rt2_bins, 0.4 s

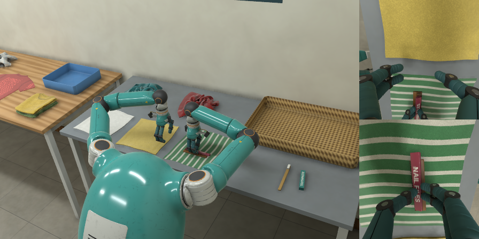R 476 2 28, 1 0 -100, -100 0 -1, 5, tips 0 -12 145, 12 11 146, -12 11 146. L 475 169 59, 1 0 -100, 100 0 1, 60, tips 0 39 137, 12 -38 138, -12 -38 139. Base. Camera -703 -715 1153, 69 46 -56, 50 -86 -10

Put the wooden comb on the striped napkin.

0 128 128 128 128 128 128 231 128 126 128 128 131 128 128 131 128 128 128 128 128 128 128 134 128 128 128 128 128 128 128 128 128 128 128 128
